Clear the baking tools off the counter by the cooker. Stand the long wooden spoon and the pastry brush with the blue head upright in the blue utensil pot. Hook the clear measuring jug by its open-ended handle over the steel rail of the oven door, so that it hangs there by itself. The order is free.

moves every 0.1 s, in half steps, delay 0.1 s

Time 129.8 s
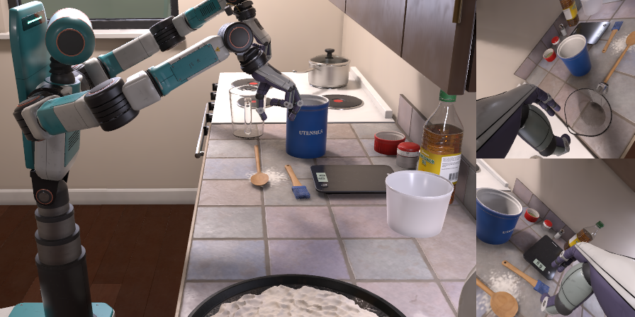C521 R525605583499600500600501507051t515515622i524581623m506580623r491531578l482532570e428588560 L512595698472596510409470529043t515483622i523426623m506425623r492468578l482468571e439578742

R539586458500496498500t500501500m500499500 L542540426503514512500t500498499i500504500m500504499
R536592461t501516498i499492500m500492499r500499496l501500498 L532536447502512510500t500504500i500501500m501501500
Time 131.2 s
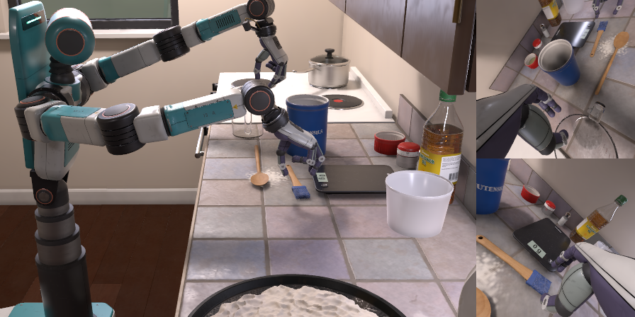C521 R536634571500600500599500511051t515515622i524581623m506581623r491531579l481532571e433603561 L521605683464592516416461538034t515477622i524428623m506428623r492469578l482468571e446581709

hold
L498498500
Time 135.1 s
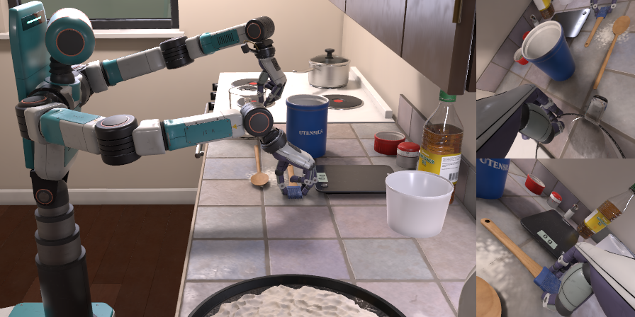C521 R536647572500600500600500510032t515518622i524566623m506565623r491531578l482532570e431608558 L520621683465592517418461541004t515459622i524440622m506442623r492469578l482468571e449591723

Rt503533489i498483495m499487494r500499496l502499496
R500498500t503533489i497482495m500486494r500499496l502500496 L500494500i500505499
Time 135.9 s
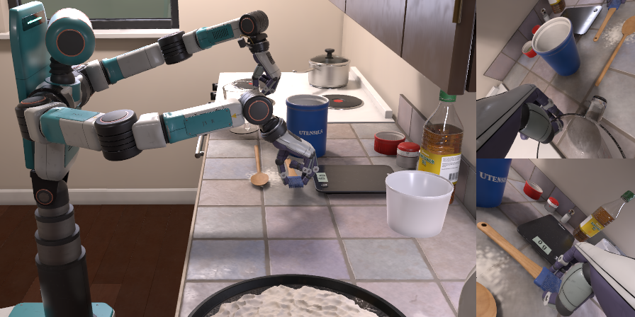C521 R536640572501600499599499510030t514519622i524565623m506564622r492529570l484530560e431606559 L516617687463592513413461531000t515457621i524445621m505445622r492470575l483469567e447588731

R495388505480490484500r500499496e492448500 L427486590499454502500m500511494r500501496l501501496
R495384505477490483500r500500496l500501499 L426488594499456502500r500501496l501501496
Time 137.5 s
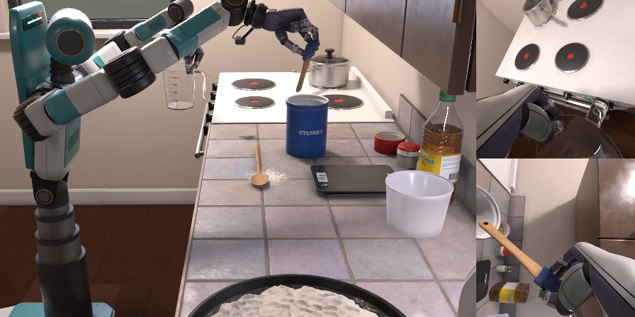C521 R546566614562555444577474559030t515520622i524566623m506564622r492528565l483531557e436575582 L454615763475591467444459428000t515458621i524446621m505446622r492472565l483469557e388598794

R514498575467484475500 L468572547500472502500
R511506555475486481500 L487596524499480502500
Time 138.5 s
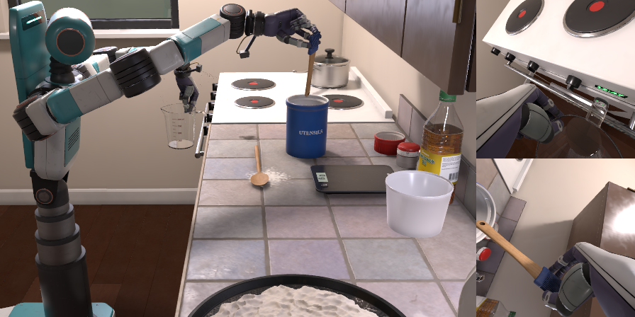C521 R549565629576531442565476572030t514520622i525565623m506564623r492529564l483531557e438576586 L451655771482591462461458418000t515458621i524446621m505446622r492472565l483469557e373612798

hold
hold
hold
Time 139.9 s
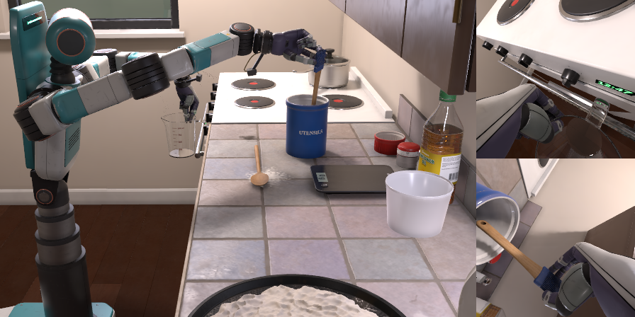C521 R555581638575523438565492575030t515520622i525565623m506564623r492529564l483531557e443581595 L451666771483590461461457418000t515457621i524446621m506445622r492471564l483469556e371614798

R512578514483498504500 L494570501499500488500e471522499
R507560502490500502500 L492564500499500480500
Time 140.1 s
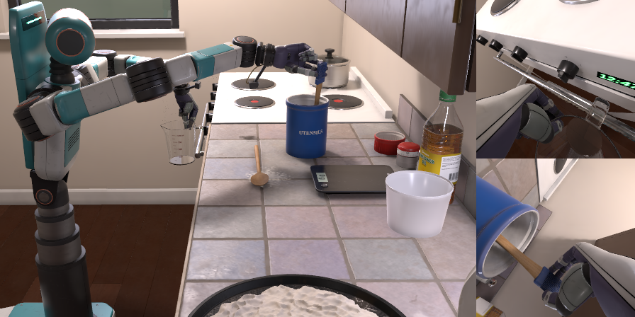C521 R557591641575518436565501576030t515520622i525565623m506564623r492529564l483531557e445584598 L451674771485591460461458418000t515457621i524446621m506445622r492471564l483469556e369615798

R500546500 L491552498500500473500
R495536503 L494542499499500469500
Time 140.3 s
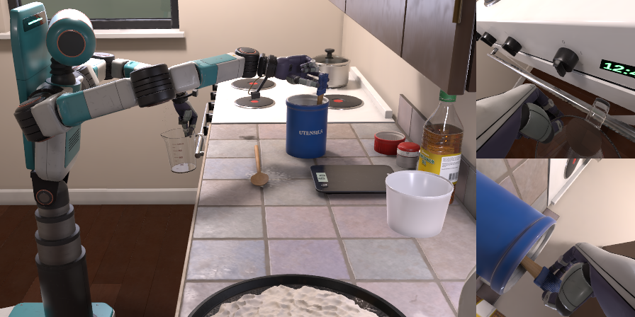C521 R558598641575516435565505576030t515520622i525565623m506564623r492529564l483531557e446588598 L450681771492591460458461418000t515457621i524446621m506445622r492471564l483469556e365618798

R496524501 L498534500498500467500
L498526500499500471500
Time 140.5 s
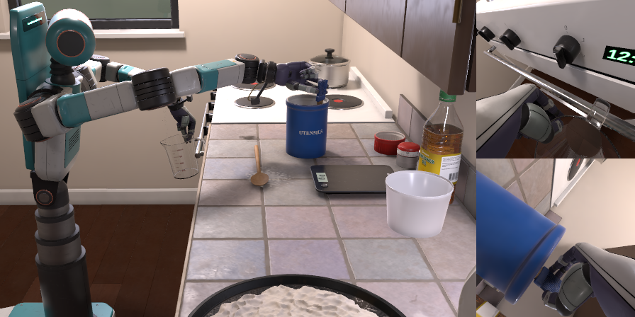C521 R557603642575516436565505576030t515520622i525565623m506564623r492529564l483531557e447590598 L450686771502592460453466419000t514457621i524446621m506445622r492471564l483469556e360620797

L498512499500500482500e476502495
Ri496480494 Le494492499
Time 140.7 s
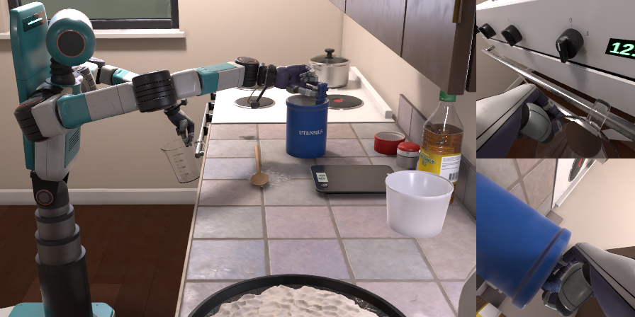C521 R557604641575516435565505576030t515520622i525565623m506564623r492529564l483531557e447590598 L450689771512591460450471419000t514457621i524447621m506445622r492471564l483469556e355622797

hold
L500500500i497511496m499511494l501500501
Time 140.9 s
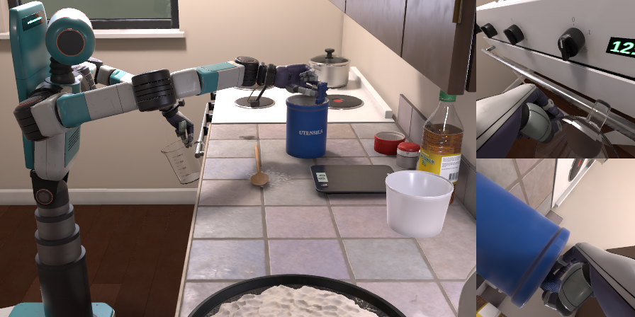C521 R557603641575516435565505576030t515520622i524565623m506564623r492529564l483531557e447590598 L450690771515590460449473419000t514457621i524447621m506445622r492471564l483469556e354621797

hold
hold
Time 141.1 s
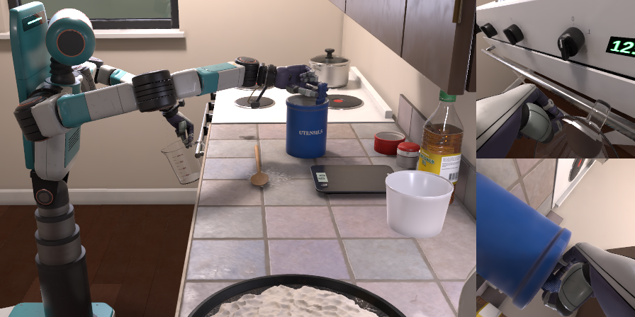C521 R557604641575516435565505576030t515520622i523565623m506564623r492529564l483531557e447590598 L450690771515590460449472419000t514457621i524447621m506445622r492471564l483469556e354621797

hold
Rt502517496i499490498m500493498r500500499 Lt502485493i499506498m500506497r500500499
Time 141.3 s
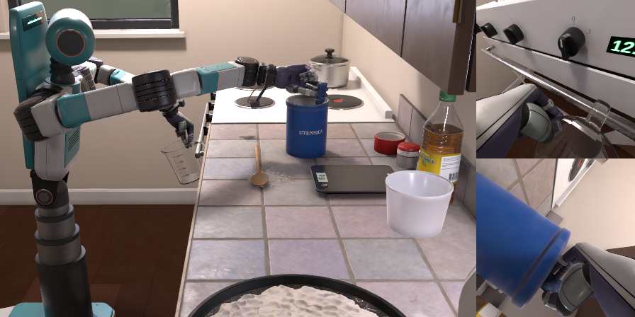C521 R557604641575516435565505576030t515520622i523565623m506564623r492529564l483531557e447590598 L450690771515590460449472419000t514457621i523446621m506445622r492471564l483469556e354620797

Rt499500500i501500500m501500500r500500499l499500500 Lt501500500i501500500m500500501r500500499l500500499
Rt500499500i500501500m500501500r499500500l500500499 Lt500501500i500499500m500499500r499500500l500500499
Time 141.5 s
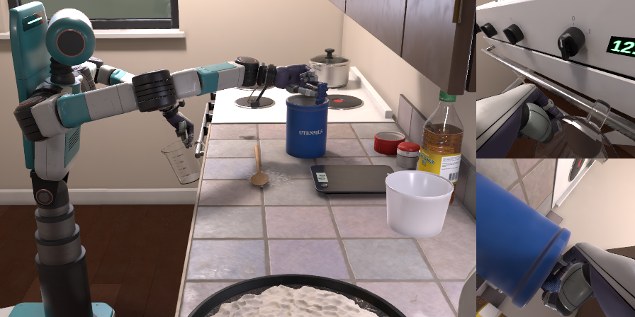C521 R557604641575516435565505576030t515519622i523566623m506564623r492529564l483531557e447590598 L450690771515590460449472419000t514457621i523446621m506445622r492471564l483469556e354620797

Rr499500500l501500500 Lr499500500l500500501
Rt500500499i499501500m499501500r500500501l501500500 Lt500500499i499499500m500499499r500500501l500500501
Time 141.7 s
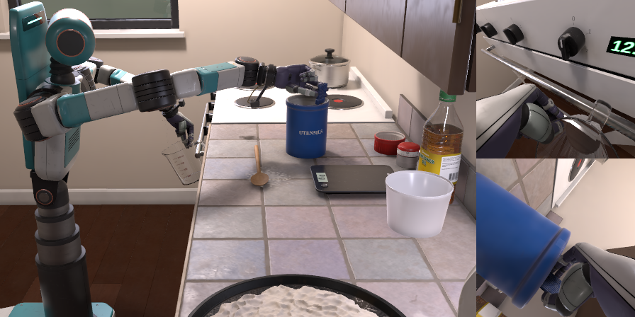C521 R557604641575516435565505576034t515517622i524567623m506566623r492529564l482531556e447590598 L450690771515590460449472419000t514460622i524445621m506444623r492471564l482469556e354620797

Rr501500500 Lr501500500
Rt500496500i500505500m500505500r500500501l500500501 Lt500504499i500495501m500495500r501500500
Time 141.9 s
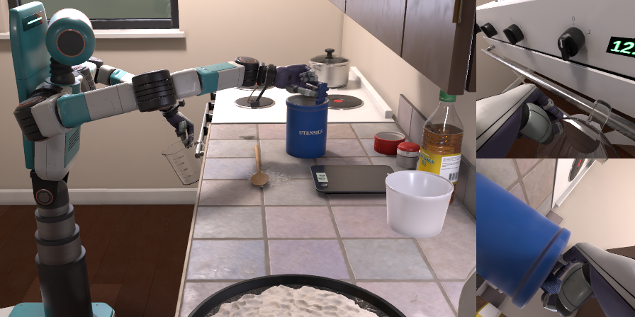C521 R557604641575516435565505576035t515517622i524568623m506566623r492529564l483531556e447590598 L450690771515590460449472419002t514460622i523445621m506443622r491471565l482469556e354621797

Rt500495500i500510500m500510500r500500503l500500506 Lt500510500i500490502m500491501r500500503l501500505
Rt500494500i500512499m501513499r499501509l500499508 Lt501513500i500488501m500488501r500501506l500499509
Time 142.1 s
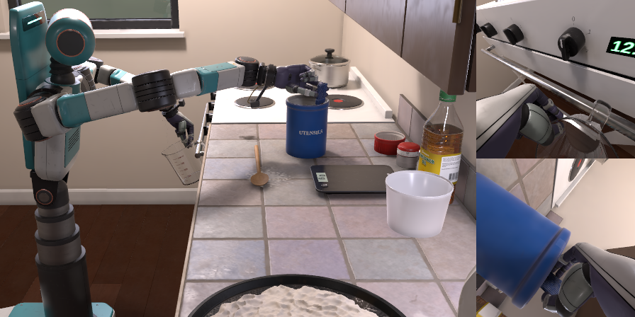C521 R557604641575516435565505576037t515516622i523569623m506567623r492529565l483531556e447590598 L450690771515590460449472419004t514461621i523443622m506442622r492471565l482469556e354621797

Ri500509499m501510500l500500506 Lt501513501i500488501m500488501r499498509l500500507
Rt500499500r499501506l500500506 Lm500492500r499498507l500499508
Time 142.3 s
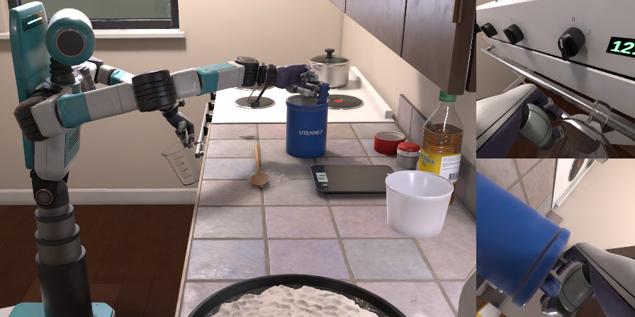C521 R557604641575516435565505576049t515512622i523577623m506576623r492529569l482531561e447590598 L450690771515590460449472419019t514469621i523436623m506434623r492471568l483469561e354621797

Rt500502500i500502500r500502504l500502507 Lm500497500r499498505l500499506
Rm500501500r500501503 Lr500499503l500498505
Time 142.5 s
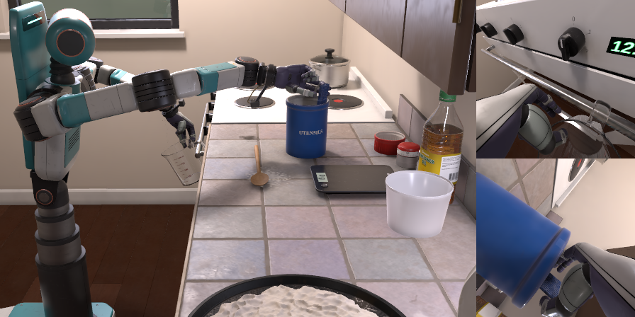C521 R557604641575516435565505576054t515511622i523580623m506580623r492530573l482530563e447590598 L450690771515590460449472419030t515474622i523430623m506429623r492471573l482469564e354621797

Rt500502500r500501503 Lm500501500r500499502l500499502
Rl500501502 Ll500499502
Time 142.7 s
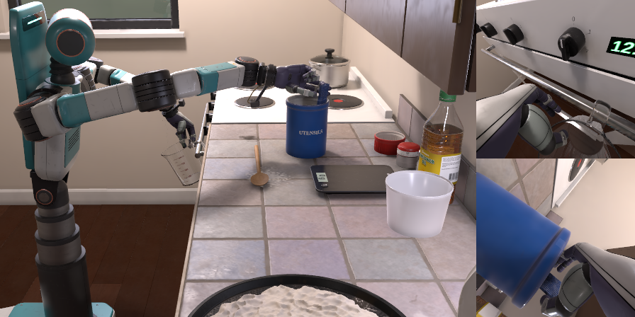C521 R557604641575516435565505576053t515513622i523582623m507581623r492531576l482532568e447590598 L450690771515590460449472419034t515477622i523428623m506427623r491469577l482468568e354621797

hold
R488490509 L494482499
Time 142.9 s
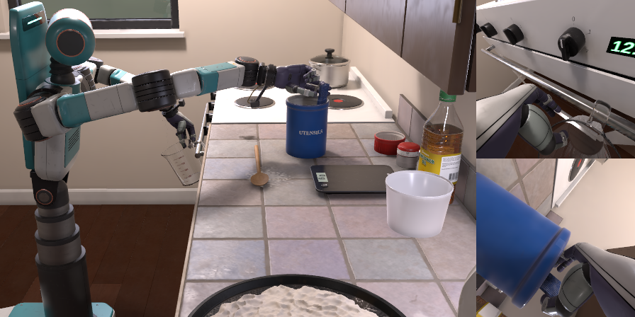C521 R557604641575516435565505576053t515514622i523582623m507581623r491531578l482532570e447590598 L450690771515590460449472419035t515477622i523428623m506428623r491469578l482468569e354621797

R469476526l500500501 L484454500
R449454543e489462507 L473430500e456514490
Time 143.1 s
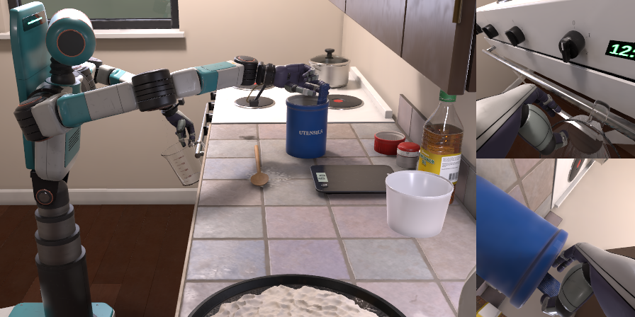C521 R557603642575516435565505576053t515514622i523582623m507581623r491531578l482532570e447590597 L450689771515590460449472419035t515477622i523428623m506428623r491468578l482468570e353621797

R435434555e485448514 L467418502e454518486
R444442549 L463410501e458512488
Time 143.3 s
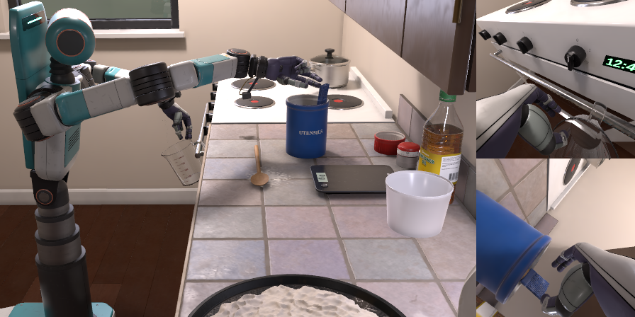C521 R549597648575516435565505576053t515514622i523582623m507581623r491531578l482532570e446586598 L446679771515590460449472419034t515477622i523428623m506428623r491468578l482468570e348622796

R473472523 L459402500500500500500e462512487
L469420499e471514491
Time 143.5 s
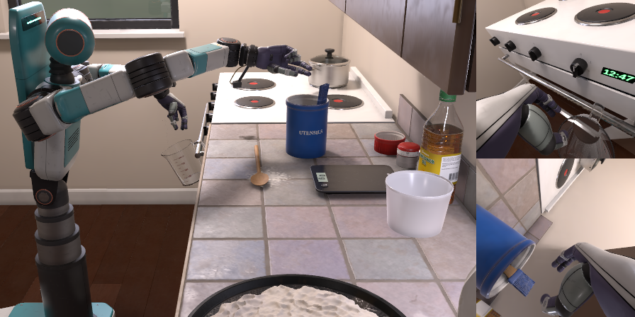C521 R544591653575516436564505576053t515514622i523582623m507581623r491531578l482532570e444581599 L442669771515590460449472418034t515477622i523428623m506428623r491468578l482468570e343623794

R500498498 L485460499
L496492501
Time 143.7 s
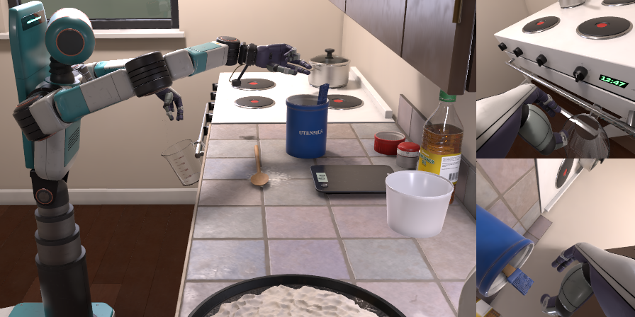C521 R544591652575516435565505576053t515514622i523582623m507581623r491531578l482532570e444580600 L439661771516590460449473418034t515477622i523428623m506428623r491468578l482468570e340625793

hold
hold
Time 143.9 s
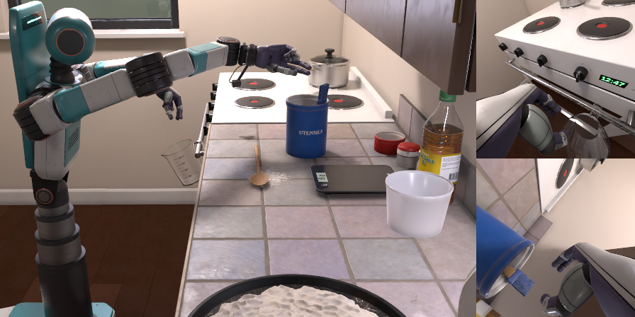C521 R544591653575516435565505576053t515514622i523582623m507581623r491531578l482532570e444580600 L439661771515590460449472419034t515477622i523428623m506428623r491468578l482468570e340625793

Rt500499500i500501500
Rt500494501i498507500m499491498
Rt500486501i495514498m498478490
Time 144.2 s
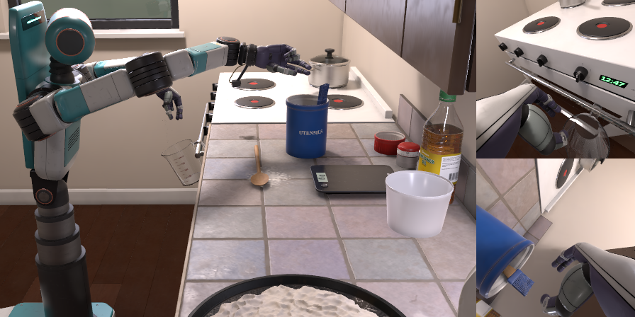C521 R544591653575516435565505576053t515514622i523582623m507581623r491531578l482532570e444580600 L439661771515590460449472419034t515477622i523428623m506428623r491468578l482468570e340625793

Rt500481500i494518496m499465479
Rt500483499i494515496m501466469
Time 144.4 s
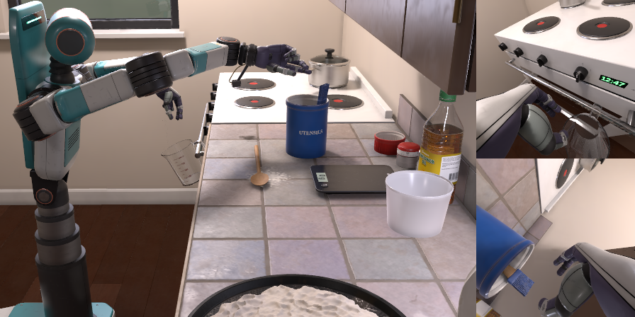C521 R544591653575516435565505576057t515508623i521589623m505571620r491531578l482532570e444580600 L439661771515590460449472419034t515477622i523428623m506428623r491468578l482468570e340625793

hold
Rm501491486
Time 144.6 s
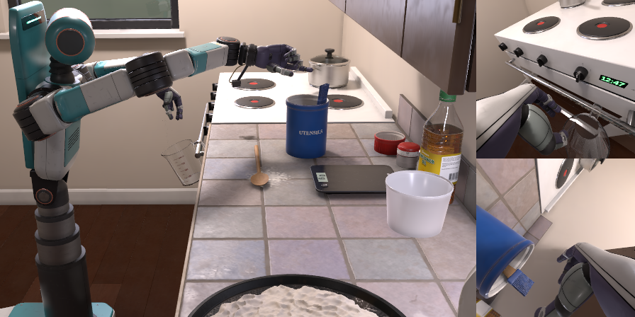C521 R544591653575516435565505576064t515493622i516602619m506542597r491531578l482532570e444580600 L439661771515590460449472419034t515477622i523428623m506428623r491468578l482468570e340625793

Rm500497494
Rt500499500
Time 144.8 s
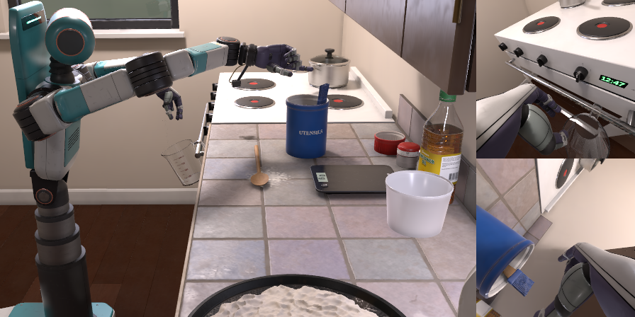C521 R544591653575516435565505576065t515491622i516604618m506538590r491531578l482532570e444580600 L439661771515590460449472419034t515477622i523428623m506428623r491468578l482468570e340625793

R497498495505504503500t500505500i500497501m500499498
R491498490514508507500t500508500i500494502
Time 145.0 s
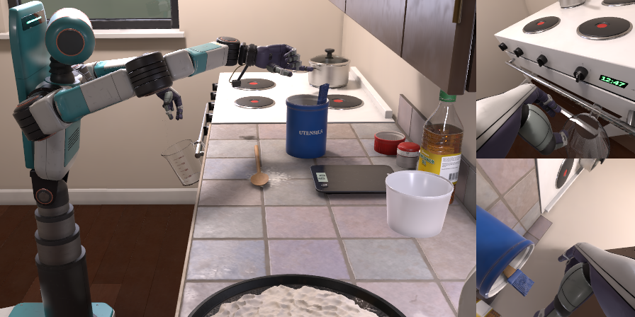C521 R544591653574516435565505576064t515491622i515604618m506537588r491531578l482532570e444580600 L439661771515590460449472419034t515477622i523428623m506428623r491468578l482468570e340625793

R486500483525514510500t501511500i500491503
R481502474534520514500t500510499i499490502
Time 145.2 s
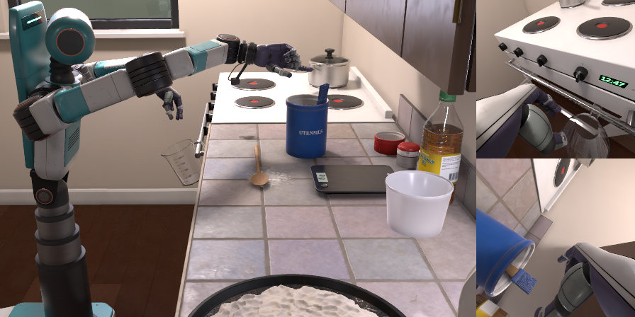C521 R543591651571523434568502574056t515497622i516600620m506536587r491531578l482532570e444580600 L439661771515590460449472419034t515477622i523428623m506428623r491468578l482468570e340625793

R477506466539522515500t500511493i499490499
R473512463539522515500t500511487i500490492
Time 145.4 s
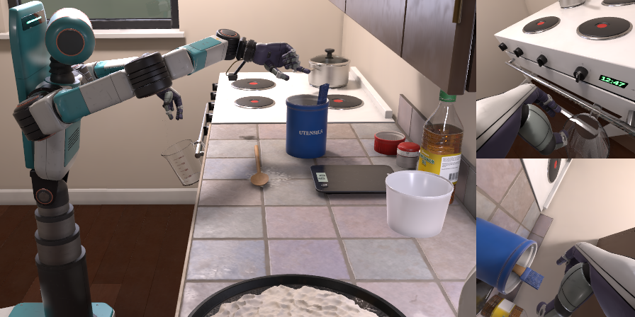C521 R540592648564537433574496568046t515503621i515593621m506536587r491531578l482532570e444580598 L439661771515590460449472419034t515477622i523428623m506428623r491468578l482468570e340625793

R469518458539522515500t501509487i501490487
R467522457537520518500t501509491i502490486
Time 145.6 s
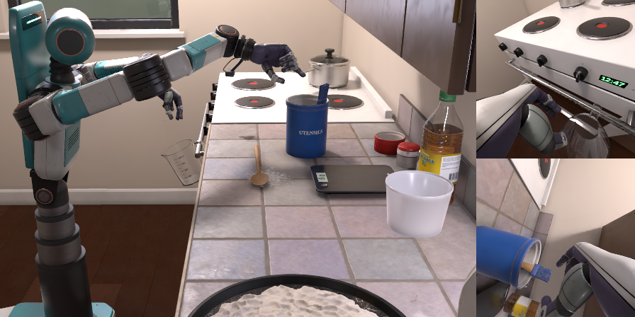C521 R537595644556550434579491560035t515511613i515586617m506536587r491531578l482532570e443581595 L439661771515590460449472419034t515477622i523428623m506428623r491468578l482468570e340625793

R466528453537522518500t501509494i501490491e489508455
R464532451539522517500t501510496i501490496e486508450
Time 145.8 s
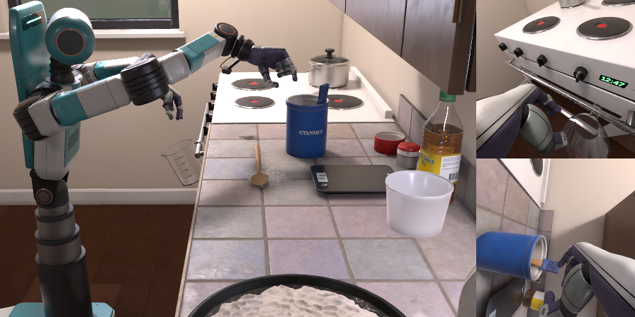C521 R533598639547563438584488553026t516516607i516579608m506536587r491531578l482532570e443582591 L439661771515590460449472419034t515477622i523428623m506428623r491468578l482468570e340625793

R463538449539522515500t501506498
R465544449537522516500t501506498i501496498m500500499r500500498l501500499
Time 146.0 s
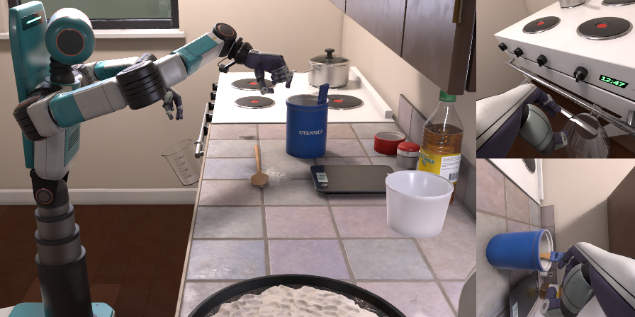C521 R529602634538574445589486543017t517522605i517573606m506536587r491531578l482532570e441583585 L439661771515590460449472419034t515477622i523428623m506428623r491468578l482468570e340625793

R467550448537522518500t500500499i500499500m500500499r500500499l501500500
R466554451539522517500t500502500i500497500m500500501
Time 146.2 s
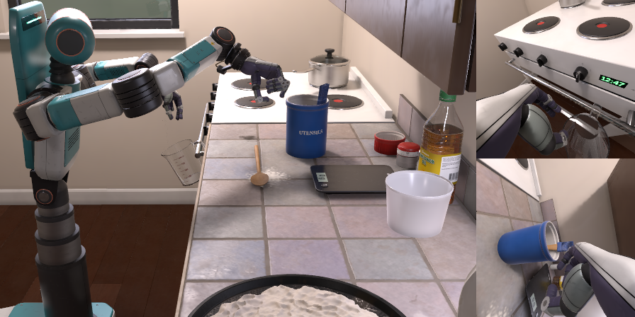C521 R524608628529584453593486534013t517525604i517571605m506536586r491531578l482532570e440586579 L439661771515590460449472419034t515477622i523428623m506428623r491468578l482468570e340625793

R468560452539522517500t500502500i501496499m500499500
R470566454539520517500t501509497i502489495m500499496r500499496l501500497
